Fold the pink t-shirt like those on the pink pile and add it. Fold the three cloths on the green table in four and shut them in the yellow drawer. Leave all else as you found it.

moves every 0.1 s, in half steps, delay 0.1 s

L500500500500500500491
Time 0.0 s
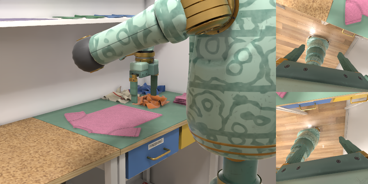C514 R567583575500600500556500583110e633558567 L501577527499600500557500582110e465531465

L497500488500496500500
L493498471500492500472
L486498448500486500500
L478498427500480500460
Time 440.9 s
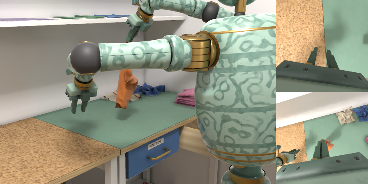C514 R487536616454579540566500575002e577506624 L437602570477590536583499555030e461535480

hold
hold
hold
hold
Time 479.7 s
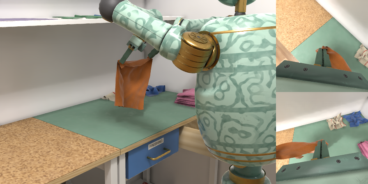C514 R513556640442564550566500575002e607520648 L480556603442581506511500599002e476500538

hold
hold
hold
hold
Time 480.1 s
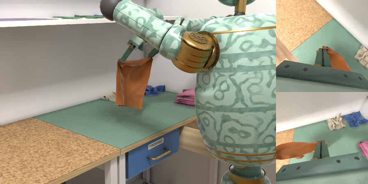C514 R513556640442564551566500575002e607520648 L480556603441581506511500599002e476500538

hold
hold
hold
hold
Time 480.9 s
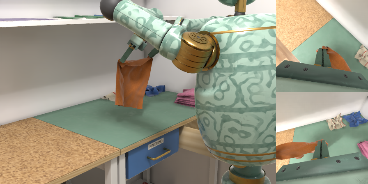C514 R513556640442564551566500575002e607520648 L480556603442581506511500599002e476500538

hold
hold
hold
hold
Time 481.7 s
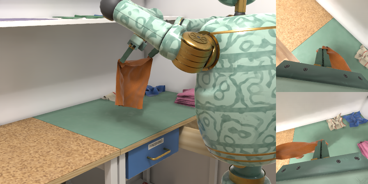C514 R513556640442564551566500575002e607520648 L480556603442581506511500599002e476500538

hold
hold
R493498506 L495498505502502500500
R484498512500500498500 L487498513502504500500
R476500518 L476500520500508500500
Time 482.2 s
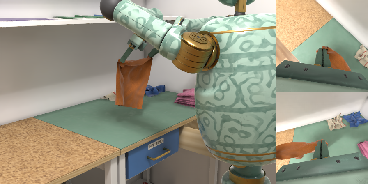C514 R512556641442564551566500575002e606521648 L479556604442581507512500599002e476501538

R471500525497500497500 L469502526500512502500
R470502528497500497500 L468502528500514502500e484536502
R467502526497500497500 L470502528500514502500
R468504528497500497500 L468504528502514501500
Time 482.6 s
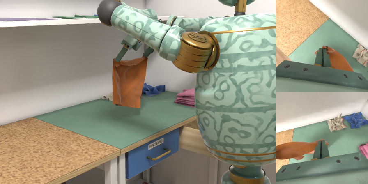C514 R505556647444567549566500575002e602522647 L472557610442581512521500598002e473508538

R469504526497500497500 L470506528502516501500
R469506526495500497500 L470508528502518501500
R469510526495500497500 L470508528500518502500
R469512526497500495500 L472510527500520502500
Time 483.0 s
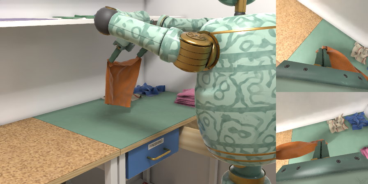C514 R498558653446570547566500575002e596524645 L465558616444580520533500595002e470514538

R471512525497500495500 L474512527502522501500
R474514521495500495500 L476514522502522501500
R479518517495500495500 L480516519502524501500
R485518514497500495500 L485518516502524501500
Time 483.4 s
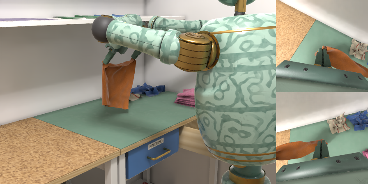C514 R491561658449574544566500575002e590527641 L460561622447580529547500588002e468521536

R488518509497500495500 L488518511502522501500
R491520506495500495500 L491520506500522502500
R495522503495500495500 L497522503500522500500
R502528500497500495500 L504528499500516498500
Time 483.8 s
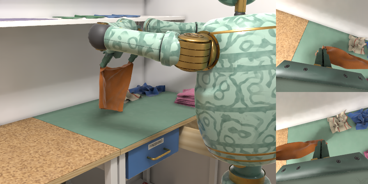C514 R489566661452578541566500575002e587529639 L457566624452579538562500579002e465526533

R509534494497500497500 L511534493
R514538489497500497500 L514536489500502498500
R517538486 L517540486
R519538483500500498500e515510511 L519540483498500499500
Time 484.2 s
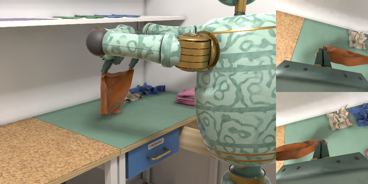C514 R491574659455580539565500576002e588533640 L459574623455580540566499575002e464531531

R521538483498500499500 L520538481
R521536483497500497500 L520536481497500497500
R521534483 L521534483
R522534480498500499500 L522534480498500499500
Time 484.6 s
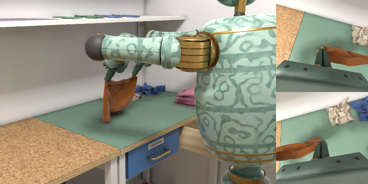C514 R495582656456581538565500576002e591535642 L463582619456581539566499575002e463534529

R524534480498500499500 L524534480498500499500
R524534480 L524532480497500497500
R524532480499500496500 L525534477
R524530480 L525532477
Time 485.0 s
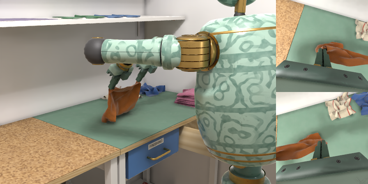C514 R499589652456582537565500576002e594538644 L467589615457582538566500575002e463537528

R525532477498500499500 L525530477498502499500
R525532477498500499500 L525530477
R525530477497500497500 L525530477497500497500
R525532477 L525532477
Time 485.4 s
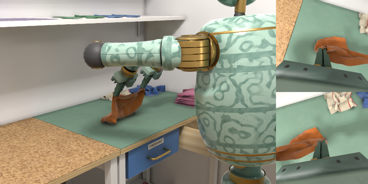C514 R505597647458583536565500576002e597542645 L473597610459583537566500575002e463541526

R526532479498500499500 L525532477
R526530479498500499500 L526530479500500498500e501508498
R525530477 L525530477497500497500
R525530477500500498500 L527530477
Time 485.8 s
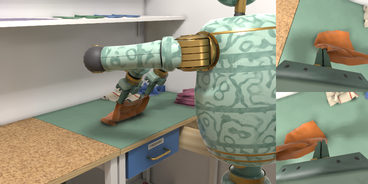C514 R511604642459584535565500576002e600545646 L479604606460584536566499575002e463543526

R525532477497500497500 L525530477498500499500
R525530477 L525530477
R525528477498502499500e507508502 L525530477497500497500
R525530477499500496500 L527530477
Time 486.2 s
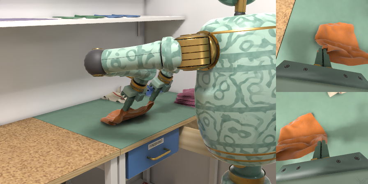C514 R515610638461585534565500576002e602548646 L484610601461585534566500575002e463546526

R525530477499500496500 L525530477
R527530477 L525528477500500498500
R525528477 L527528477
R525528477 L527528477
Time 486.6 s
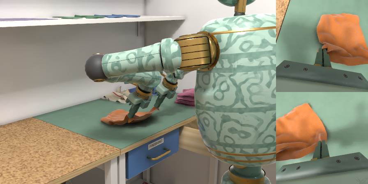C514 R522618632462586533565500576002e604552646 L490618596463587533566499575002e464552525

R525528477 L527530477
R528528479 L525528477
R525528477 L525526477
R520522481 L522520480
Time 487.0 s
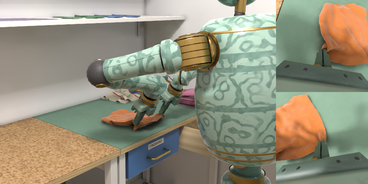C514 R527624628462586533566500575002e607556646 L496624591463587533566499575002e465556525

R515516486 L515516486
R509508494 L509508494e503500505
R503502497
hold
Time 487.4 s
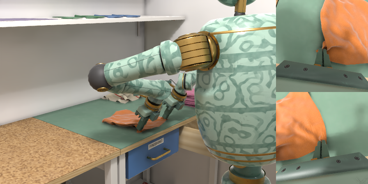C514 R530627625462587533566499576002e607558646 L498627589463586534566499575002e466558526

hold
hold
R503500503500500500510
R505500505500500500516
R506500507
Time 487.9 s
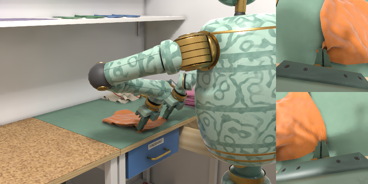C514 R530627626463587533566499576017e608558646 L498627589463587534566499575002e466557526

R506500507500500500508
R508500506
R508498506
hold
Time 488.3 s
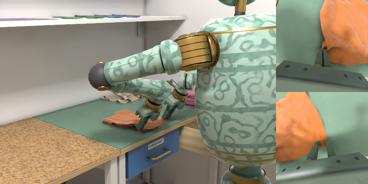C514 R532627627462587533566500576026e610558646 L498627589463587534566499575002e466557526

hold
R500500500
hold
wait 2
R497486503500498500500
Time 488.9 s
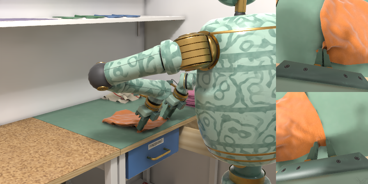C514 R532627627462587533565500576026e610558647 L498627589463587533566499575002e466557526

R490472509500496500503
R481462517498494500500e498468509
R472458521499490502500
R461466518500480502497
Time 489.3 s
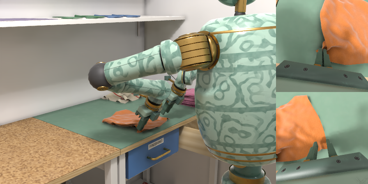C514 R528620631460587530562501579029e610552648 L498627589463587533566499575002e466557526

R454476513503472503496
R444482507503472503500
R438486500501472504500
R435490493501474504500
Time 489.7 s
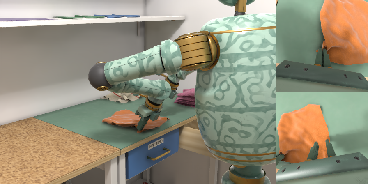C514 R516616632453585522544501590025e606550647 L498627589463587533566499575002e466557526

R434490491501476504497
R434490489501476504500
R435492487501476504500
R438494482501474504500
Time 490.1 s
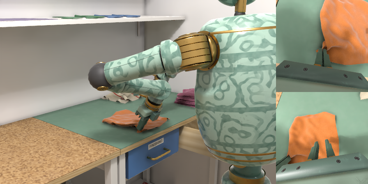C514 R501614630447584514527501596022e597550644 L498627589463587533566499575002e466557526

R439496478503474503497
R440500473502474501500
R444502470500476502500
R447508465499478502500e455506468
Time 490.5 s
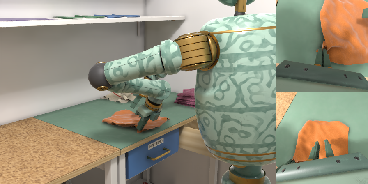C514 R488614625444583504507500600019e587552637 L498627589463587533566499575002e466557526

R449512461500482502500
R451516460500482502500
R453524460500482502497
R461532466500482502500
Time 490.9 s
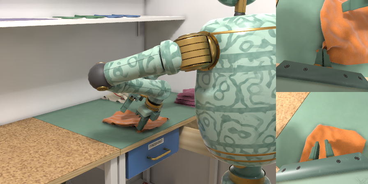C514 R477618617443582496493501600016e577555628 L498627589463587533566499575002e466557526

R471540472500482502500
R483540481500488502500
R494532491
R500518498
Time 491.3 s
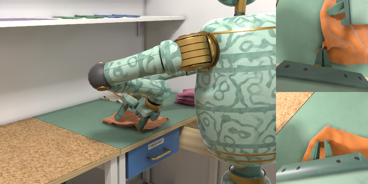C514 R472626613443582491484500599016e573561620 L498627589463587533566499575002e466558526

hold
hold
hold
R502502500
R502506500
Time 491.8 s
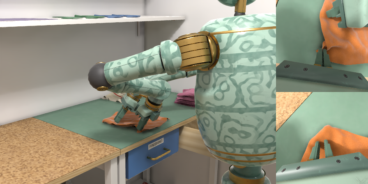C514 R472627613443582491484500599016e573562620 L498627589463587533566499575002e466557526

R500508498
R500508498
R502508500
hold
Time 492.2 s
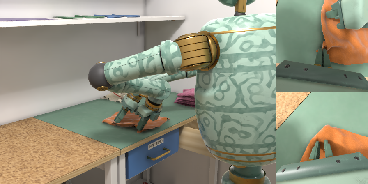C514 R472628613443581491485500599016e573562619 L498627589463587533566499575002e466557526

hold
L500498498
R502510500 L501496496
L502492493498502500500
L504490493
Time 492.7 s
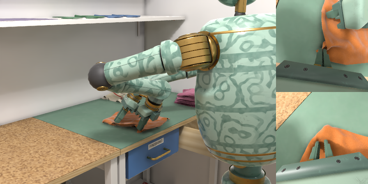C514 R472628613442581491485500599016e573563619 L499626588463587533566499575002e466557526

L502492493
L502492493500500502500
L504492493
L506494492
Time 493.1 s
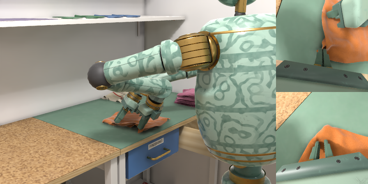C514 R472628613442581491485500599016e573563619 L499625586463587533566500575002e465557525

L506494492
L506496490
L504496491
L504496491
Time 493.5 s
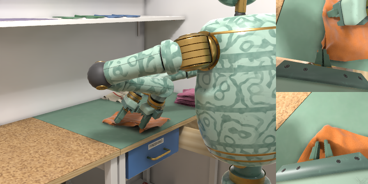C514 R472628613442581491485500599016e573563619 L501624584462586533566500575002e465557525

L506496490
L508496490
R500508502 L500500500
hold
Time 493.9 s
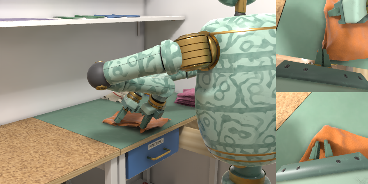C514 R472628612442581490484501599016e573563619 L502623583462586533566500575002e465557525

hold
hold
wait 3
L501498498
L505496495
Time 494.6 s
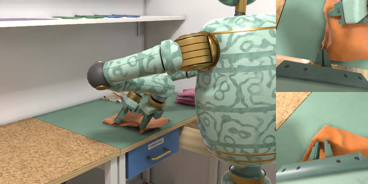C514 R472628612443581490484501599016e573563619 L501623583462586533566500575002e465557525

L506496492
L506496490
L508496490
L500500502
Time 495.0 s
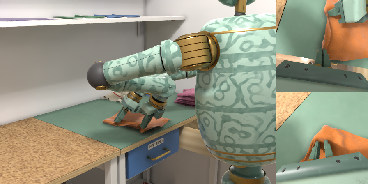C514 R472628612443581490484501599016e573563619 L502622582462586533566500575002e465557524

hold
L500500502
hold
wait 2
R501494504502502500500 L499502504
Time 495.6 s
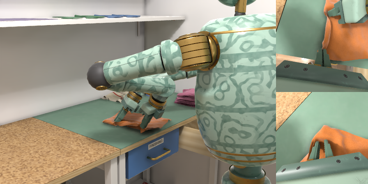C514 R472628612443581490484501599016e573563619 L502623583462586533566500575002e465557524

R503480505504504499503 L496504509500498498500
R511462510503508497500 L495504514
R524454513501514498500 L496504511
R537460518501520498500 L498502507
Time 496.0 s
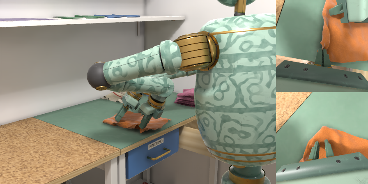C514 R474622614444582494489499599019e576558625 L501624585463587533566500576002e465557525

R548472521500524498503
R555480524500524498500
R559484523500522498500e539476542
R561488522499520496500 L502500500
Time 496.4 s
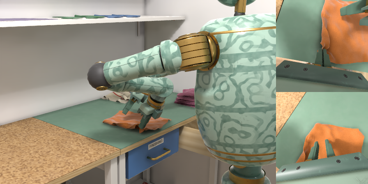C514 R485617618444583504506499600022e584552635 L500624585463587533566500576002e465557525

R561490522499518496503
R562494518499518496500
R562494518499520496500
R563496516501520498500
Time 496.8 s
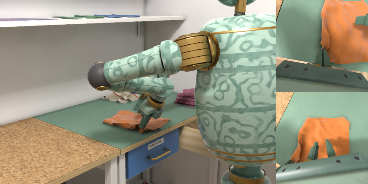C514 R498615623447584511520500598025e593550642 L501624586463587533566500576002e466557525

R565500513501520498500
R564506511499520496500
R563512507497520497503
R563518506499518496500
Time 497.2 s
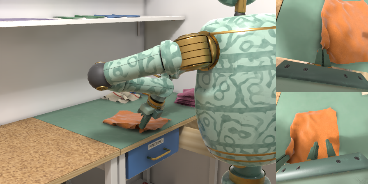C514 R512615626451585519535499594025e603550646 L501624585463587533566500576002e466557525

R563520504500516498500e533506511
R560524500500516498500
R557526499500516498500
R547524497500514498500
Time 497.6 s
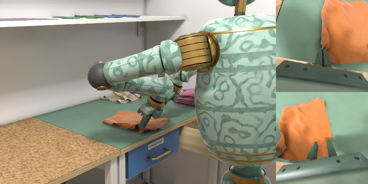C514 R526620626455586524547499588028e610553648 L501624585463587533566500576002e466557525

R533516498500510498503
R516510498
R504502499
hold
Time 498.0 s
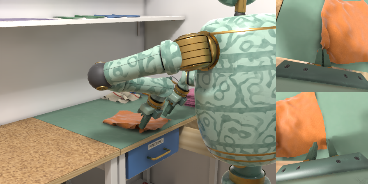C514 R531623626458586527552499585031e612554648 L501624585463587533566500576002e466557525

hold
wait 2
R503504485500502500500
R504512472498504500500
R504520474498504500500
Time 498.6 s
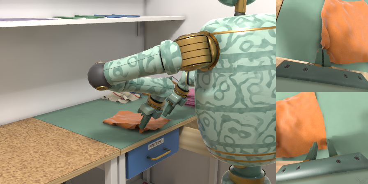C514 R532624624458587527553499585031e611556648 L501624586463587533566500576002e466557525

R502522481498504500500
R500514492
hold
hold
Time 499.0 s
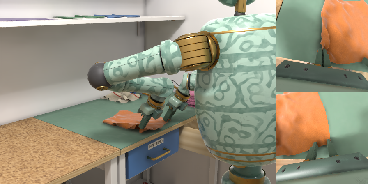C514 R532628621458587527555500584031e610558647 L501624586463587533566500576002e466557525

hold
R502500500
R502502500
R501504498
R500504500
R500502500
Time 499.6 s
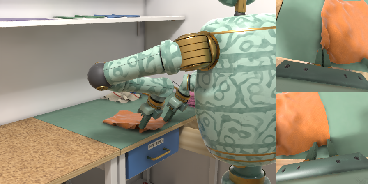C514 R532628621458587527555500584031e610559646 L501624585463587533566500576002e466557525

R500502500500500500497
hold
hold
hold
